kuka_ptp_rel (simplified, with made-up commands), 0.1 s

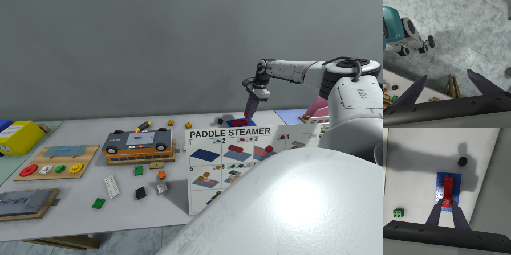R joints 106 76 -124 53 -75 78 -86, 397 -680 76, 0 1 -100, 87 -50 0, 30. L joints 39 122 -18 121 -56 97 -162, 254 432 305, 0 0 -100, 0 100 0, 128. Torso joints 357. Base. Head -39 43. Camera 134 -52 531, 57 -46 -68, -63 -78 0

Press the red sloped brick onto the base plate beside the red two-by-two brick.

R: PTP_REL {A1 -1.47, A2 -0.06, A3 0.11, A4 -1.50, A5 1.23, A6 -0.79, A7 -2.82}
R: GRIP(0.0)
L: PTP_REL {A1 0.05, A2 0.01, A3 -0.04, A4 0.01, A5 0.00, A6 0.00, A7 -0.01}
